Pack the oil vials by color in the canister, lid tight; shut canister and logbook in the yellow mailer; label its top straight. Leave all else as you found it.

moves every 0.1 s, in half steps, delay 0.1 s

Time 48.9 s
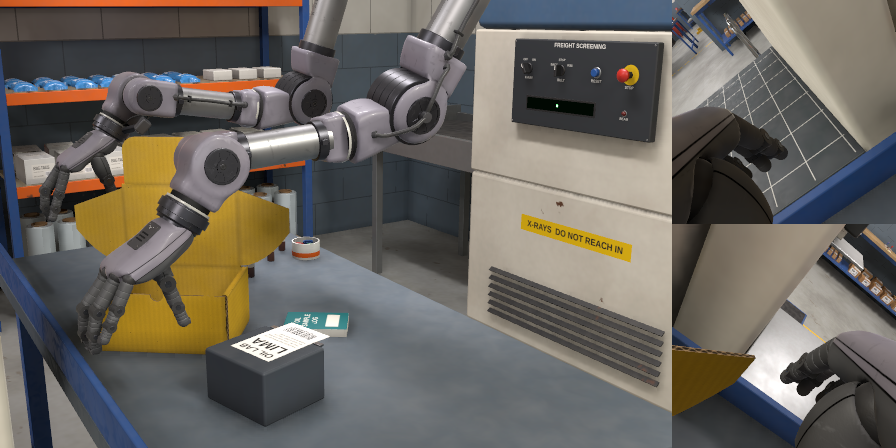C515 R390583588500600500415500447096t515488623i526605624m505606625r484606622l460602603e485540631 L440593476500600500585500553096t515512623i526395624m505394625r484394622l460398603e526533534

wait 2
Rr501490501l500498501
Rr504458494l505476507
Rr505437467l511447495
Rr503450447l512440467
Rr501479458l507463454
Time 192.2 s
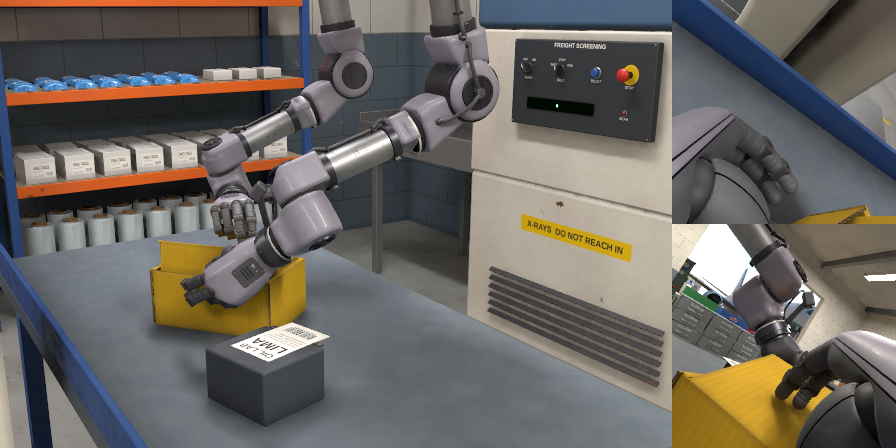C515 R462602583519576437506435424067t515507624i524587626m505590625r489540566l473538559e505531656 L447600546442535574558454567034t513479625i522431626m505430625r489460566l473462559e550530561

R504520502 L493484471t502496499
R504518502m500494500 L494486480t501495499
R504518502m500493499 L497492488
R504520502m500492499 Lt500499500
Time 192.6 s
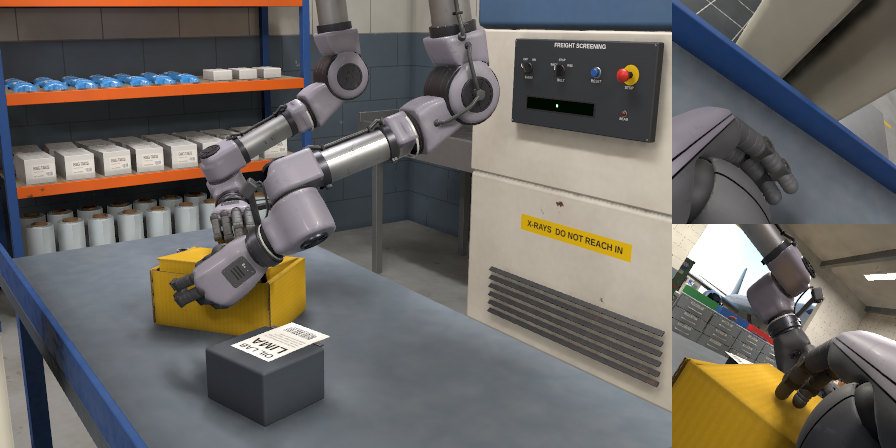C515 R462605583518576437506435424068t515507624i524587626m505592626r489540566l473538559e503531655 L444597539442536574558454567031t515477624i522431626m505430625r489460566l473462559e549530556

R504516502m500492499
Rm500492499
Rm500492499
R503508505502500499500m500492499
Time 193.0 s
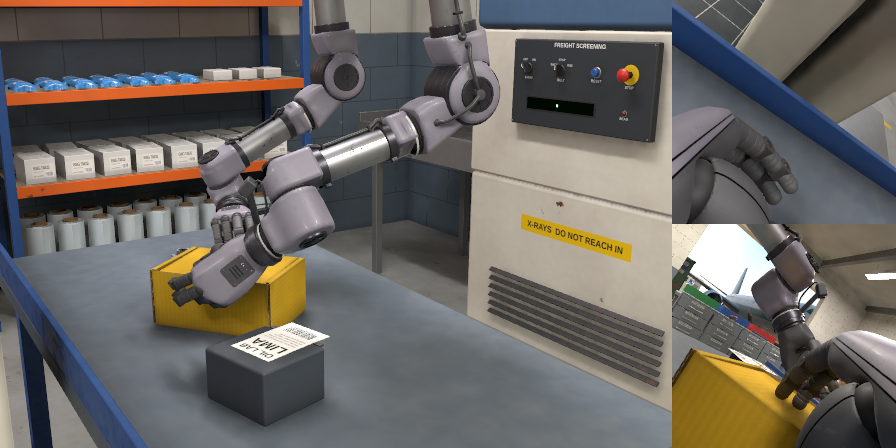C515 R462607583518576437506435424067t515506624i524588626m505590625r489541566l473538559e502531655 L444597538442536574558454567030t515476624i522431626m505430625r489460566l473462559e549530556

Rr500499501
Rm500492500
hold
Rm500491500r500499501
hold
Rm500491499
hold
Rr500499501
R503506505m500490499 L503502501497502499500
R504502507 L518502498482510502500
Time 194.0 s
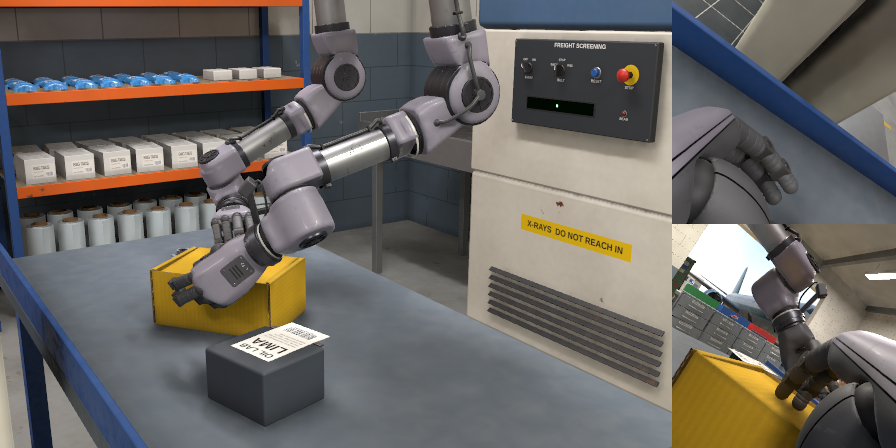C515 R462607583518576437506436424066t515506624i524587626m505589625r489540566l473538559e502531655 L444597538442536574558454568030t515476624i522431626m505430625r489460566l473462559e549530556

R504496509 L536502496464520504500
R505488511 L552504495448528505500
R504482509r500501499 L555504493441532505500
R504480507m500501500 L558504491438534504500
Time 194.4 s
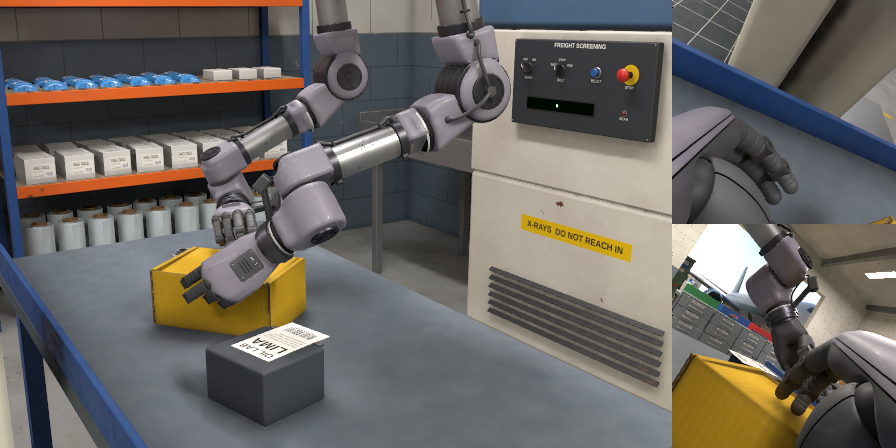C515 R463605584518576438506436423063t515506624i524587626m505581625r489539567l473538559e504531656 L451598537451552570567472568030t515476624i522431626m505430625r489460566l473462559e555529556

R504480507m500507501 L556504488438534504500
R503478508m500508501 L555504486439534501500
R503478508 L552504485440534498500
R503476508 L553502483441534497500
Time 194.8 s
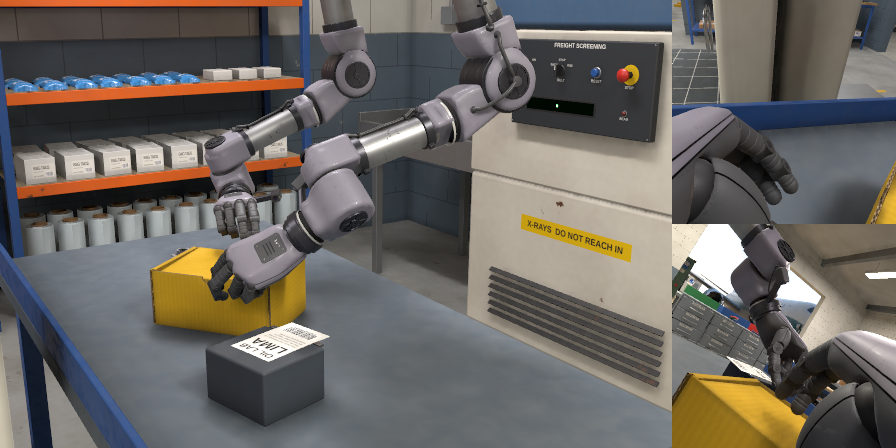C515 R464601586519576438506436423065t515506624i524587626m505585625r489540566l473538559e508530658 L464600534465579550584503554030t515476624i522431626m505430625r489460566l473462559e564526558

R502476511 L552502481440534496500
R500482519503498501500 L550500478439534494500
R498492530507498500500 L548500474442532492500
R497502535507498500500 L548498471441532490500
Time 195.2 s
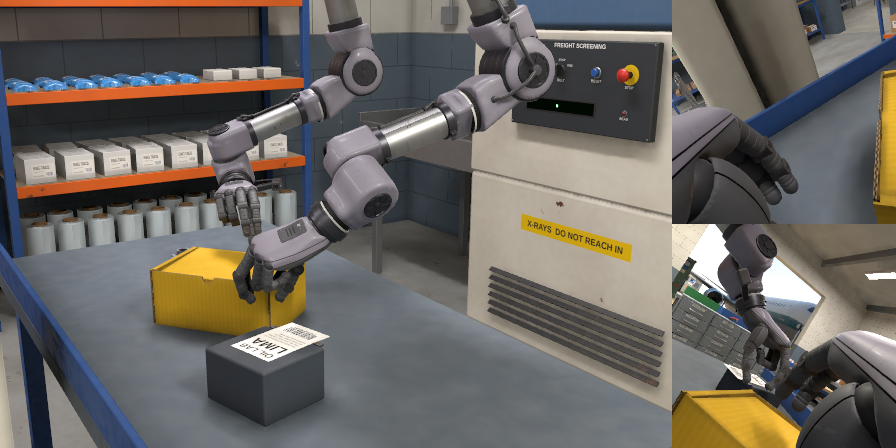C515 R464596589519577439506437423066t515506624i524587626m505587626r489540566l473538559e511529661 L476601528476596517595519526030t515476624i522431626m505430625r489460566l473462559e572522561

R497508535507498500500 L545496471442530487500
R496510534507496500500 L543494470443530485500
R496510534507496500500 L544496469444528483500
R496510534507498500500 L542496469445528481500
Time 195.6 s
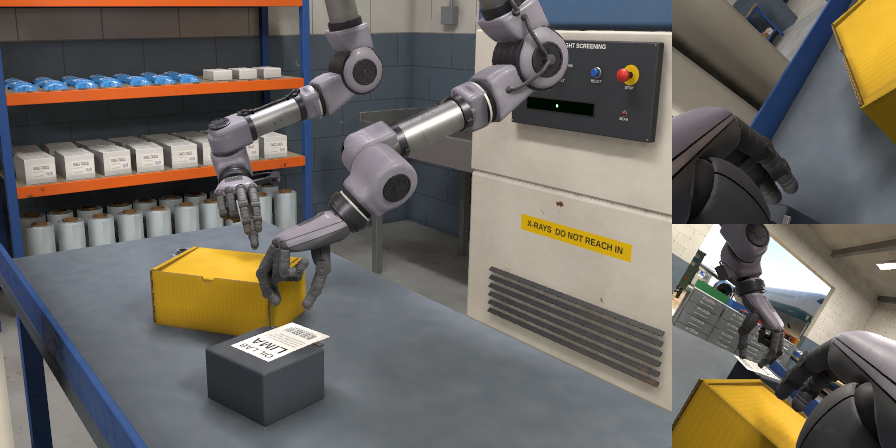C515 R463597596520580444508441419066t515506624i524587626m505587626r489540566l473538559e510529666 L486600520485597479599514495030t515476624i522431626m505430625r489460566l473462559e577518565

R497510535507498500500 L540494470444528476500
R494512535508498502500 L537494472442530473500
R494512532508498502500 L533496477444530472500
R496512534507498500500 L527500483446532468500
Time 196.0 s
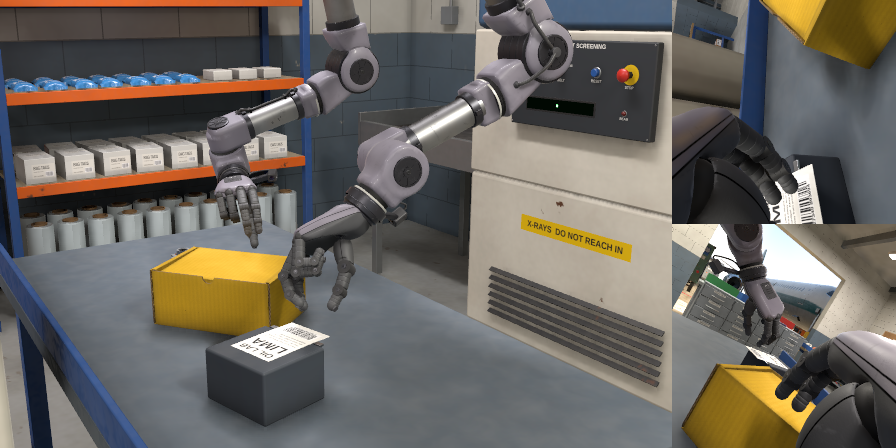C515 R462600604521583449509446416066t515506624i524587626m505587626r489540566l473538559e509528671 L495598512491582443596491472030t515476624i522431626m505430625r489460566l473462559e580515569

R496512534507498500500 L520504487447534465500
R493512533506498501500 L511508495448536464500
R494512532506498501500 L507510503451538460500
R494514532507498500500 L503516508451540460500
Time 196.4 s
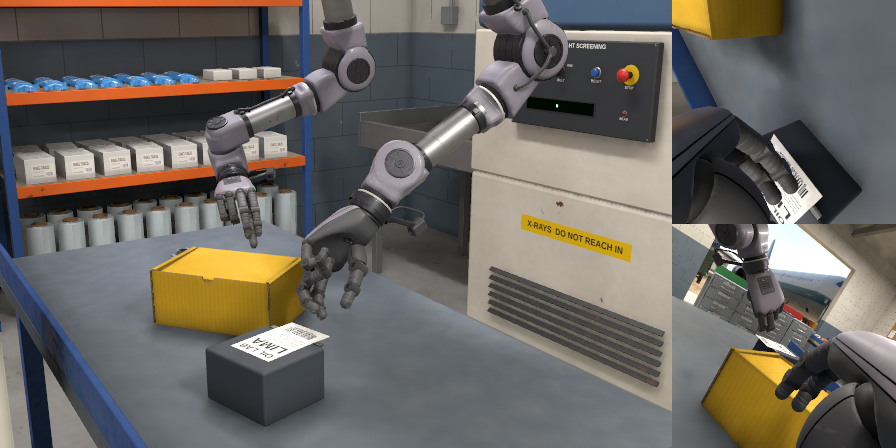C515 R461602612521586453511450414066t515506624i524587626m505587626r489540566l473538559e507527676 L500598508490556418579454460030t515476624i522431626m505430625r489460566l473462559e579515573

R494514532507498500500 L499520513451542460500
R493512530507498500500 L497522514454544461500
R493514533507498500500 L496524517454546461500
R493516533507498500500 L496526517455546463500
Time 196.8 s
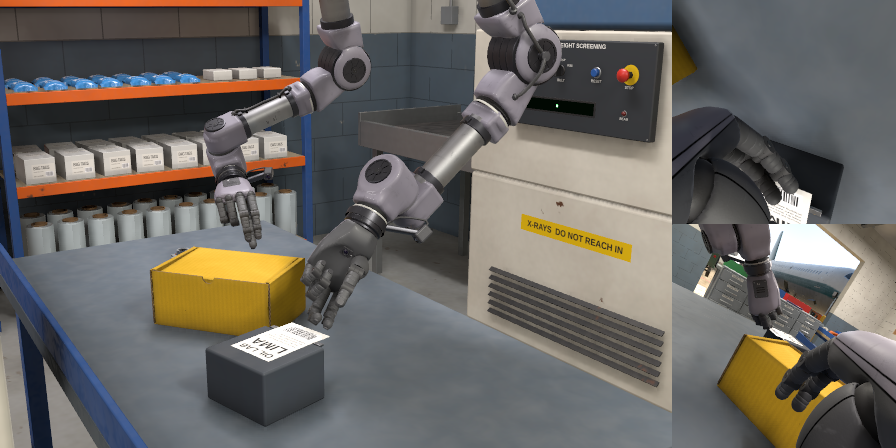C515 R460605619521588458512455412066t515506624i524587626m505587626r489540566l473538559e505527680 L499601510476528407548420463030t515476624i522431626m505430625r489460566l473462559e576517573

R494516532506498501500 L499526517456548464500
R495516529506498501500 L500524519456548469500
R495518529507498500500 L505526518457548470500
R495518522 L505522516468540476500
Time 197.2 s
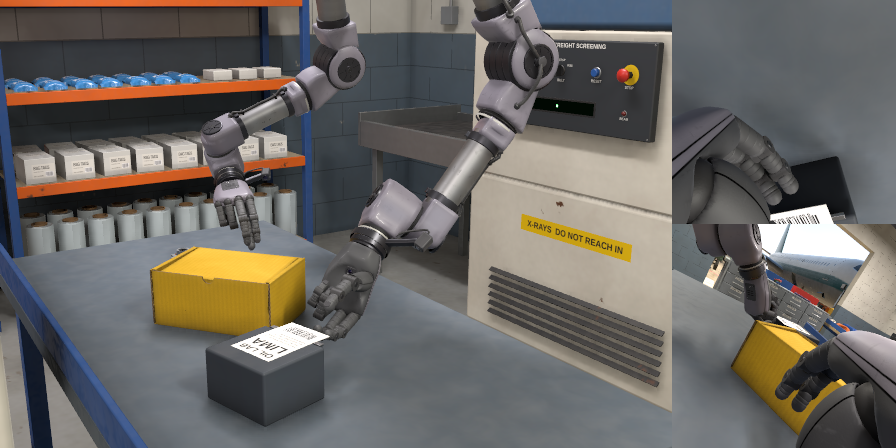C515 R458609626522590462514459410066t515506624i524587626m505587626r489540566l473538559e502526683 L498606514449507414515403483030t515476624i522431626m505430625r489460566l473462559e574519568

R496516512503500501500 L501514509478530484500
R499508506 L500506504487516491500
R501502502
hold
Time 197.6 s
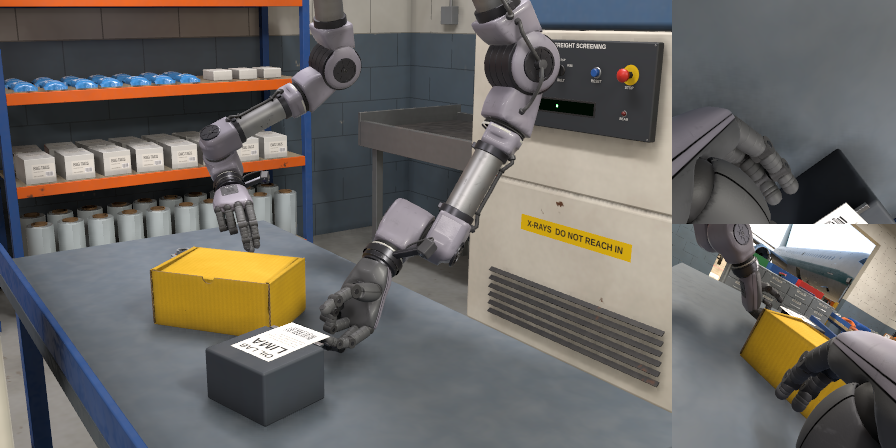C515 R458612629522591465514461409066t515506624i524587626m505587626r489540566l473538559e500526683 L498609517432500427500400501030t515476624i522431626m505430625r489460566l473462559e574520565

hold
L500500500
hold
hold
R498500501
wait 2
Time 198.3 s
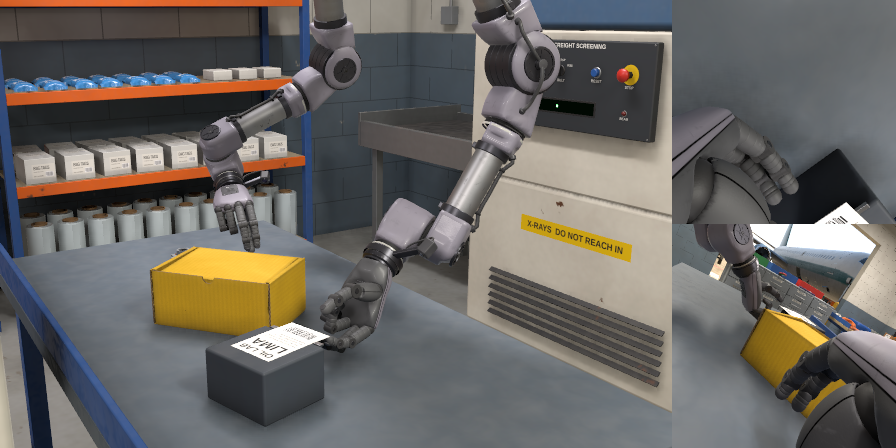C515 R458612629522591465514461409066t515506624i524587626m505587626r489540566l473538559e500526683 L498609517432500427500400500030t515476624i522431626m505430625r489460566l473462559e574520565

hold
L490500488t500498500i500503500m500501500
L478498476t500495500i499506500m500504500
L473498470t500495500i499506500
L474500471501500502500t500495500i499506499m500504500
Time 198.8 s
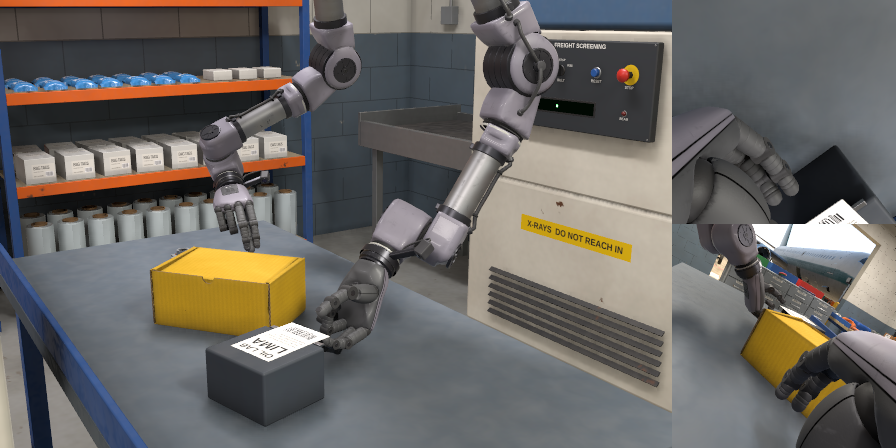C515 R458612629522591465514461409066t515506624i524587626m505587626r489540566l473538559e500526683 L496609515432500427500400500026t515474624i522434626m505432625r489460566l473462559e573521564

L480500480t500496500i499506499m500504500
L487500487t500496500i499506500m500504500
L494500494t500496500m500504500
Lt500495500i500504500m500504500
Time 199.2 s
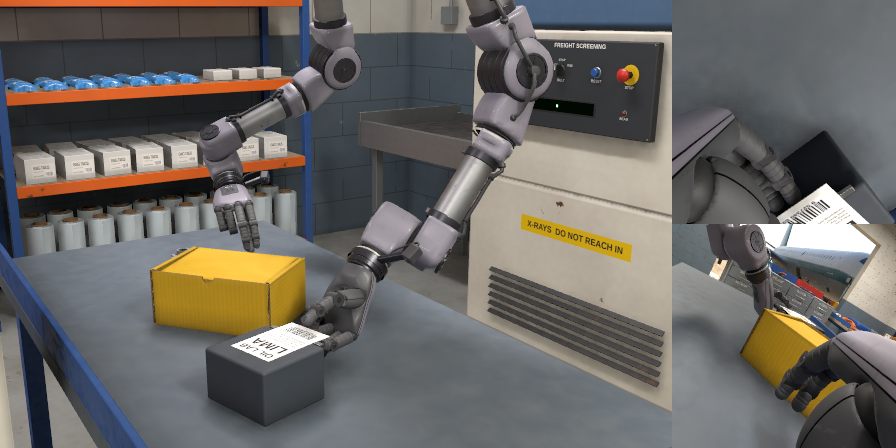C515 R458612629522591465514461409066t515506624i524587626m505587626r489540566l473538559e500526683 L491609510432500427501400500014t515468624i521441625m505437625r489460566l473462559e570523561

L500500500t500495500i499506500m500504500
Lt500495500m500504500
Lt500495500i500504500m500505500
Lt500495500m500505500
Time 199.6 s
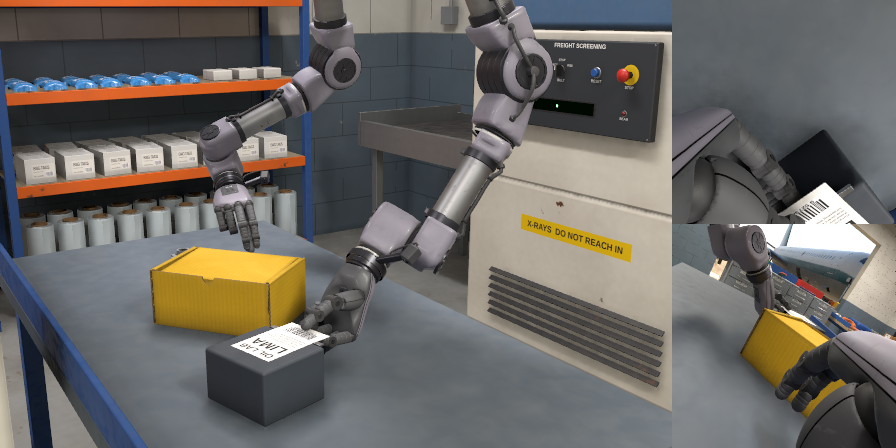C515 R458612629522591465514461409066t515506624i524587626m505587626r489540566l473538559e500526683 L491609510432500427500400500003t515463625i521447626m505442625r489460566l473462559e570523560

Rt516506501i501509499m500504500r500500501 Lt500500499m500505500
Rt543531494i503527493m500517500r500499516l500499506 Lt500498499i500503499m500502500
Rt554556478i505543482m500539495r499525548l499507528 Lt501494498i500505498m500500499r500500499l500500499
Rt536573460i504539479m500554482r494577547l492543544 Lt501493499i500504499r500500498l500500498
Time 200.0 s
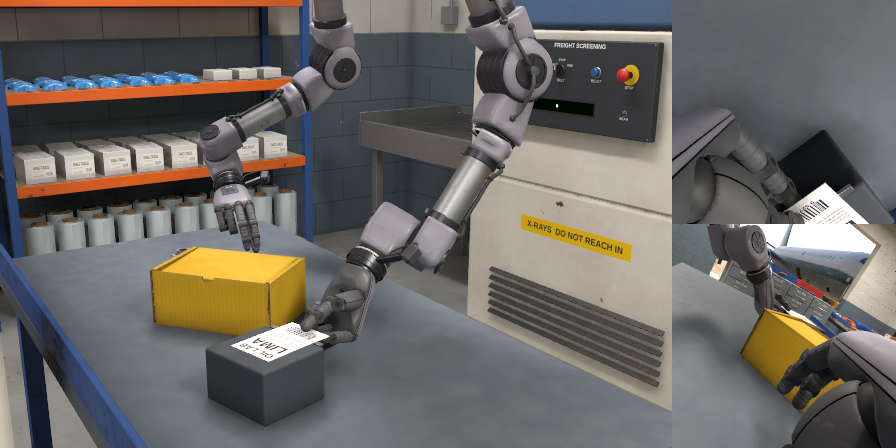C515 R458612629522591465514461409066t535515625i525599624m505593626r489539570l473537561e500526683 L491609510432500427500400500000t515462624i521448626m505447625r489460566l473462559e570523560

Rt499568457i503525482m500545477r492597516l484579522 Lr500500497l500500497
Rt484543472i502513488m500521487r493574486l484575495 Lr500500497
R500500500t485519488i501507493m500509491 Ll500500498
Rt492506497r499510491 Lr500499498
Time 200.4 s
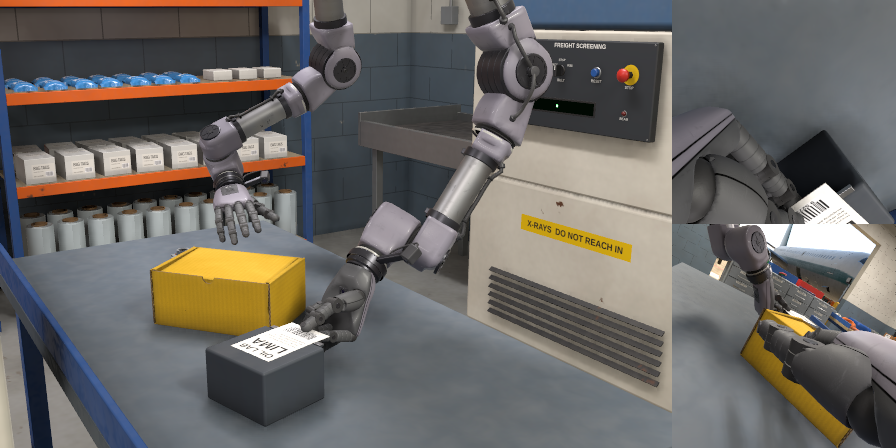C515 R458612629522591465514461409033t565597578i530640601m505650606r481632609l459609597e500526683 L491609510432500427500400500000t515460625i521448626m505447624r489459563l473462556e570523561

Rt495503498i500501498r499506494l499503496 Lt501492497i500505498m500501500
Rt496502499i500501499 Lt501487495i499508497m500504498l500499499
Ri500500499 Lt502484494i499510496m500505498r500499497l500499498
hold
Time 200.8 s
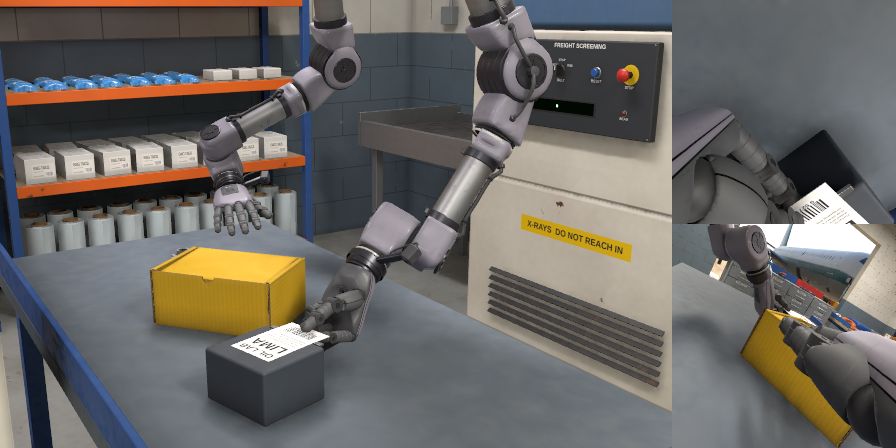C515 R458612629522591465514461409030t556603575i530643597m505653602r480644598l456622585e500526683 L491609510432500427501400500000t515459624i521448626m505447624r488459561l473462555e570523561

Ll500499498
L500496500r500499498l500499498
L501492502
L502484503
